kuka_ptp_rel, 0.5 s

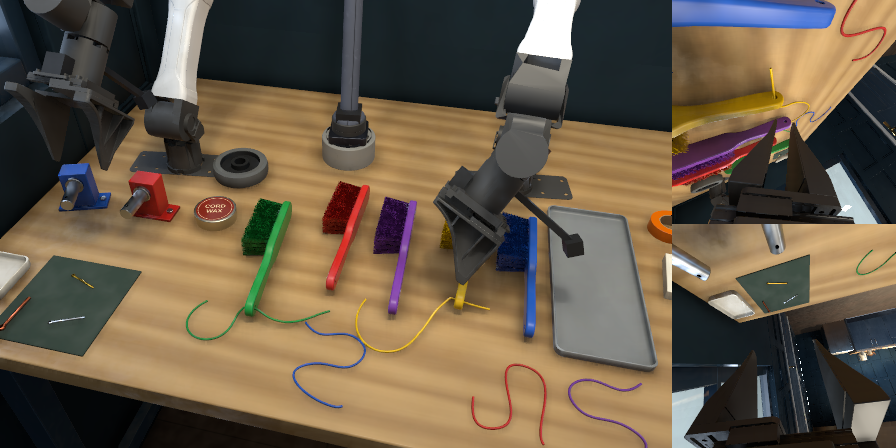R joints -10 -39 128 45 91 1, 301 -343 1024, 71 -14 -69, 20 98 1, 75. L joints 14 -14 138 25 64 -86, 361 191 914, 35 -53 -77, 86 -15 49, 19. Camera 930 80 1474, -76 -9 -65, -11 99 0

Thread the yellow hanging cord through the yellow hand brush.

L: PTP_REL {A1 -10.66, A2 9.89, A3 -8.19, A4 11.58, A5 -12.32, A6 -13.57}
